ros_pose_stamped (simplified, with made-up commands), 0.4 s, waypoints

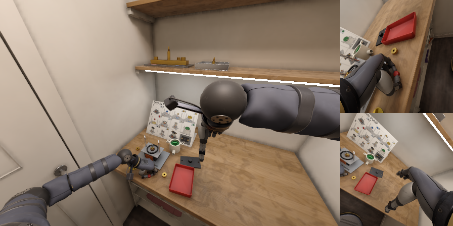R 440 35 383, 0 0 -100, 100 0 0, 96, tips 15 -12 123, 21 106 124, 4 106 125, -13 107 122, -28 104 102. L 471 303 -3, -1 -1 -100, -65 76 0, 5, tips 18 -32 106, 18 -60 108, 7 -44 64, -10 -42 57, -22 -41 52. Base. Camera 134 34 653, 81 33 -48, 38 -93 0
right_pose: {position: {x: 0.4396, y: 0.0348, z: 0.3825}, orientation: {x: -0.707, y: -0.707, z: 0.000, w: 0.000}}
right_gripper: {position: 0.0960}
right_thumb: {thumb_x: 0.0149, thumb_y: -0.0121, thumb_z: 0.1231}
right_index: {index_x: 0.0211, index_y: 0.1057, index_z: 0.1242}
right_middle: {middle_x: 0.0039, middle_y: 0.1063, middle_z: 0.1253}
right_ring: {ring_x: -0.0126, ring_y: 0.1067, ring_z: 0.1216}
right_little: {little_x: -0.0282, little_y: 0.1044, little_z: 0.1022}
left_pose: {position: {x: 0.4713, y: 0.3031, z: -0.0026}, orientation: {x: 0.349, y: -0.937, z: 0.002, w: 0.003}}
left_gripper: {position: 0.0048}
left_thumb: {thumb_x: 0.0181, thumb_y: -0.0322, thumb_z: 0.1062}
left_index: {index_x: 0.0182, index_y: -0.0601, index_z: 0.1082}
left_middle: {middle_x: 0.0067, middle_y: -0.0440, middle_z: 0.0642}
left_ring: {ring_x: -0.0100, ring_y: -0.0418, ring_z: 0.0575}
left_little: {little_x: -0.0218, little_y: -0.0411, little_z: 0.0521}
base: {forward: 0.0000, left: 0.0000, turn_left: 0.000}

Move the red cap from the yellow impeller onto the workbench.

right_pose: {position: {x: 0.4398, y: 0.0348, z: 0.3825}, orientation: {x: -0.707, y: -0.707, z: 0.000, w: 0.000}}
right_thumb: {thumb_x: 0.0149, thumb_y: -0.0120, thumb_z: 0.1231}
left_pose: {position: {x: 0.4712, y: 0.3032, z: -0.0029}, orientation: {x: 0.349, y: -0.937, z: 0.001, w: 0.003}}
left_gripper: {position: 0.0105}
left_thumb: {thumb_x: 0.0181, thumb_y: -0.0279, thumb_z: 0.1075}
left_index: {index_x: 0.0181, index_y: -0.0641, index_z: 0.1087}
left_middle: {middle_x: 0.0067, middle_y: -0.0440, middle_z: 0.0641}
left_ring: {ring_x: -0.0095, ring_y: -0.0404, ring_z: 0.0586}
left_little: {little_x: -0.0210, little_y: -0.0403, little_z: 0.0526}
base: {forward: 0.0000, left: 0.0000, turn_left: -0.001}
